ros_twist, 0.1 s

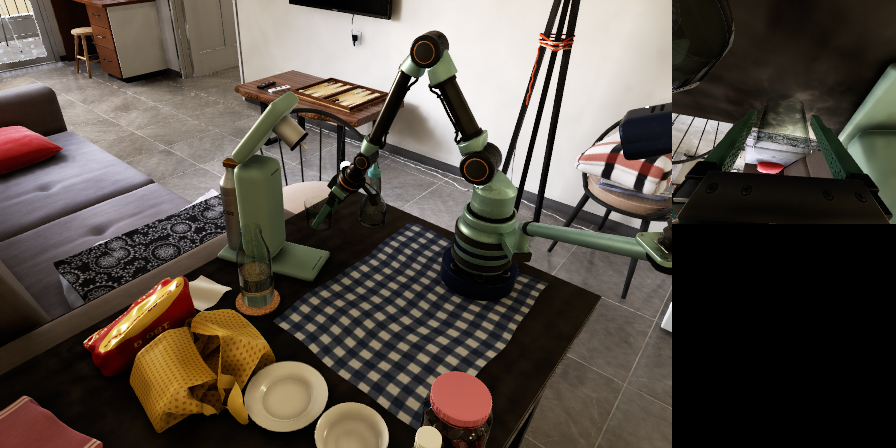R 361 -234 38, 42 -27 -86, 54 84 0, 80. Camera 391 881 743, -5 -83 -55, -100 5 0

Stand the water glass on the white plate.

twist: {linear: {x: 0.037, y: -0.031, z: -0.018}, angular: {x: 0.00, y: 0.00, z: 0.00}}
gripper: {position: 0.080}
